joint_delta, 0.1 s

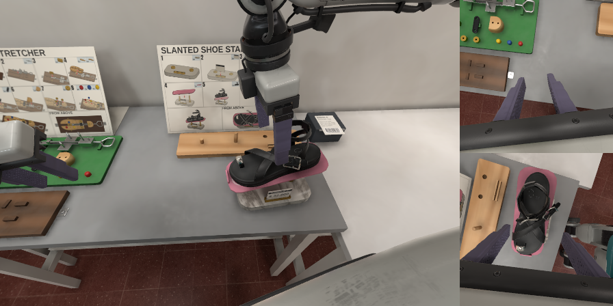R joints 121 38 -105 110 -68 98 165, 394 -199 215, -3 -21 -98, -99 14 1, 104. L joints 70 54 -52 125 72 -105 -120, 459 240 178, 37 0 -93, 0 -100 0, 45. Torso joints 385. Head -18 48. Camera 145 -24 492, 64 -21 -74, -31 -95 0

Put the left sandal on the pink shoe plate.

R612517442571579471517500
